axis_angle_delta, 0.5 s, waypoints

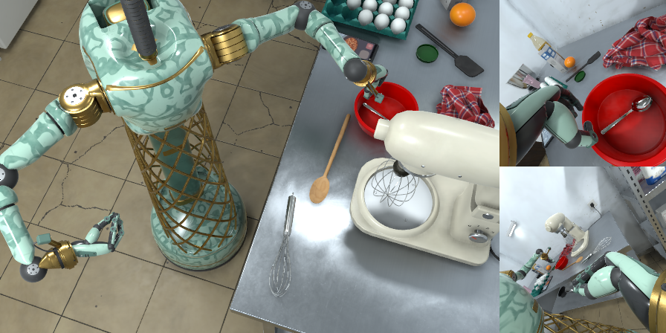R 311 -219 1110, -65 76 -5, 74 62 -26, 0, tips 11 34 104, 18 40 105, 3 41 105. L 236 535 1004, 6 2 -100, 40 -92 0, 14, tips 14 -21 90, 15 -58 91, 5 -37 62. Camera 866 -111 2273, -41 17 -90, 45 89 -3

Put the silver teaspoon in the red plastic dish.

right position: 0.0 -0.1 0.0; thumb: 0.0 0.3 -0.2; index: 0.0 0.1 -0.1; middle: 0.0 -0.1 0.0
left position: -2.6 -4.3 5.3; rotation: -0.02 1.00 -0.08 0.3; thumb: 0.0 0.1 0.0; index: 0.0 0.0 0.0; middle: 0.0 0.0 0.0
